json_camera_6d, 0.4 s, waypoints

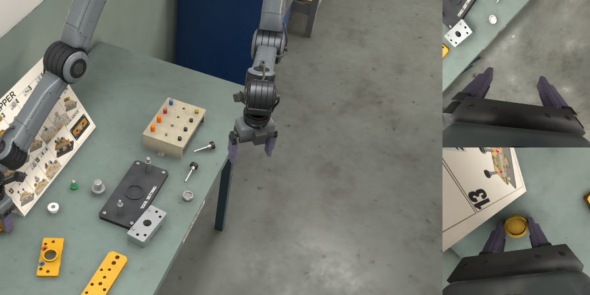R -631 216 1731, -8 69 71, 85 42 -31, 47. L 78 16 1625, -8 69 72, 95 -17 28, 94. Base. Camera 1461, 8 -69 -72
{"right": {"position": [-0.631, 0.216, 1.731], "rotation": [0.513, -0.585, 0.628, 0.854, 0.419, -0.308], "gripper": 0.047}, "left": {"position": [0.078, 0.016, 1.625], "rotation": [-0.313, -0.700, 0.642, 0.946, -0.170, 0.276], "gripper": 0.094}, "base": [0.000, 0.000, 0.000]}

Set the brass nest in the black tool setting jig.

{"right": {"position": [-0.616, 0.161, 1.680], "rotation": [0.447, -0.612, 0.652, 0.890, 0.373, -0.260], "gripper": 0.037}, "left": {"position": [0.078, 0.016, 1.625], "rotation": [-0.313, -0.700, 0.642, 0.946, -0.170, 0.276], "gripper": 0.094}, "base": [0.000, 0.000, 0.000]}
